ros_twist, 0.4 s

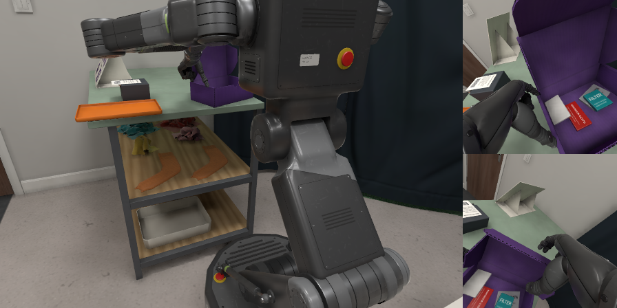R 590 6 1069, 13 14 -98, 93 32 17, 76, tips 15 1 124, 24 93 125, 6 93 125, -10 40 66, -21 39 60. L 500 132 910, 15 -35 -92, -94 -34 -3, 68, tips 15 13 123, 16 -97 126, 6 -44 75, -10 -40 66, -21 -39 59. Base. Camera -610 444 1148, 83 -35 -44, -38 -93 2

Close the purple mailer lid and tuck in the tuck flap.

right_twist: {linear: {x: 0.000, y: 0.000, z: 0.000}, angular: {x: 0.00, y: -0.01, z: 0.00}}
right_gripper: {position: 0.076}
right_thumb: {thumb_x: 0.000, thumb_y: 0.000, thumb_z: 0.000}
right_index: {index_x: 0.000, index_y: 0.000, index_z: 0.000}
right_middle: {middle_x: 0.000, middle_y: 0.000, middle_z: 0.000}
right_ring: {ring_x: 0.000, ring_y: -0.003, ring_z: 0.000}
right_little: {little_x: 0.000, little_y: 0.000, little_z: 0.000}
left_twist: {linear: {x: -0.001, y: 0.000, z: 0.001}, angular: {x: 0.00, y: 0.00, z: 0.00}}
left_gripper: {position: 0.065}
left_thumb: {thumb_x: 0.000, thumb_y: 0.000, thumb_z: 0.000}
left_index: {index_x: 0.000, index_y: 0.004, index_z: 0.000}
left_middle: {middle_x: 0.000, middle_y: 0.000, middle_z: 0.000}
left_ring: {ring_x: 0.000, ring_y: 0.000, ring_z: 0.000}
left_little: {little_x: 0.000, little_y: 0.000, little_z: 0.000}
cmd_vel: {linear: {x: 0.000, y: 0.000}, angular: {z: 0.000}}
